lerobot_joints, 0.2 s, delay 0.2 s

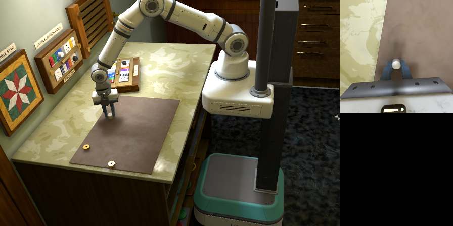R joints -26 51 90 -1 38 -85, 598 256 29, 0 -1 -100, -93 -36 0, 24. Torso joints 580. Base. Camera -88 1347 940, 27 -75 -60, -96 -26 -9
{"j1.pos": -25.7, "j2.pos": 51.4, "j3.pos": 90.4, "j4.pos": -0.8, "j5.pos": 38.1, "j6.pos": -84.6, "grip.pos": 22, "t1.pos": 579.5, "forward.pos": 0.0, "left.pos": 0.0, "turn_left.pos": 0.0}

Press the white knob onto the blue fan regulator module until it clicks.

{"j1.pos": -22.5, "j2.pos": 47.3, "j3.pos": 91.0, "j4.pos": -0.7, "j5.pos": 41.5, "j6.pos": -87.9, "grip.pos": 1, "t1.pos": 579.6, "forward.pos": 0.1, "left.pos": 0.0, "turn_left.pos": 0.0}
